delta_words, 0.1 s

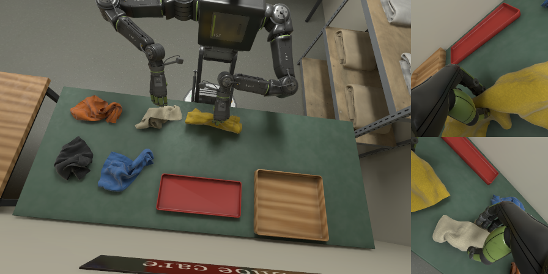R -135 867 507, 0 100 2, 8 2 -100, 47, tips 15 16 124, 21 78 125, 4 78 125, -13 78 122, -27 80 109. L 126 914 414, -1 100 -6, 4 6 100, 17, tips 13 -20 125, 26 -50 126, 9 -53 128, -10 -43 56, -22 -42 51. Base. Camera 1005, 8 94 33, 100 -8 0

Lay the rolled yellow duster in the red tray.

R right 0 open 1t500500499i500501500m500500500r500500500 L right 2 up 7 near 6 tipnear 1 close 15t504470492i494512495m495516491r500500500l501500500 B500500500
